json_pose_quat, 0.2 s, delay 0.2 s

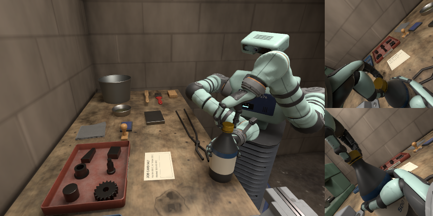R 663 26 95, 90 43 -8, 43 -90 1, 71, tips 19 0 105, 22 85 103, 7 83 106. L 650 13 197, 1 -2 -100, -79 61 -2, 23, tips 1 -22 103, 16 -54 105, 8 -60 105. Camera 1140 152 455, -72 -57 -40, -62 78 -1
{"right": {"position": [0.663, 0.026, 0.095], "rotation": [0.146, -0.717, -0.164, -0.662], "gripper": 0.071, "thumb": [0.019, 0.000, 0.105], "index": [0.022, 0.085, 0.103], "middle": [0.007, 0.083, 0.106]}, "left": {"position": [0.650, 0.013, 0.197], "rotation": [0.001, 0.441, -0.898, 0.012], "gripper": 0.023, "thumb": [0.001, -0.022, 0.103], "index": [0.016, -0.054, 0.105], "middle": [0.008, -0.060, 0.105]}}

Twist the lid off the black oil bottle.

{"right": {"position": [0.664, 0.026, 0.082], "rotation": [0.151, -0.718, -0.154, -0.661], "gripper": 0.056, "thumb": [0.016, 0.046, 0.099], "index": [0.017, 0.059, 0.105], "middle": [0.004, 0.064, 0.104]}, "left": {"position": [0.655, 0.014, 0.195], "rotation": [0.003, 0.572, -0.820, 0.026], "gripper": 0.004, "thumb": [0.024, -0.066, 0.076], "index": [0.017, -0.037, 0.098], "middle": [0.005, -0.034, 0.092]}}
